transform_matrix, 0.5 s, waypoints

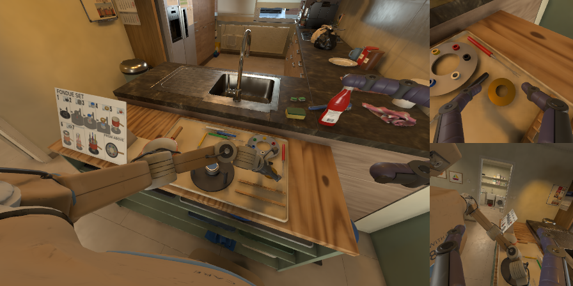R 289 -78 487, -6 100 -7, 99 7 13, 126, tips 0 -74 146, 0 74 147. L 533 -55 44, 52 -47 -71, -67 -75 0, 72, tips 0 45 146, 0 -44 147. Base. Head 22 45. Camera 94 29 585, 65 27 -71, 38 -93 0
right matrix: -0.138 0.989 -0.061 0.289 0.061 0.069 0.996 -0.078 0.989 0.134 -0.070 0.487; gripper: 0.126; thumb: 0.000 -0.074 0.146; index: 0.000 0.074 0.147
left matrix: 0.531 -0.665 0.525 0.533 -0.470 -0.747 -0.471 -0.055 0.705 0.003 -0.709 0.044; gripper: 0.072; thumb: 0.000 0.045 0.146; index: 0.000 -0.044 0.147
base: 0.000 0.000 0.000
head: 0.388 0.791

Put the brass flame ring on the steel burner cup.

right matrix: -0.139 0.988 -0.060 0.289 0.062 0.070 0.996 -0.078 0.988 0.135 -0.071 0.487
left matrix: 0.530 -0.666 0.525 0.532 -0.471 -0.746 -0.471 -0.054 0.706 0.003 -0.709 0.020
head: 0.389 0.788
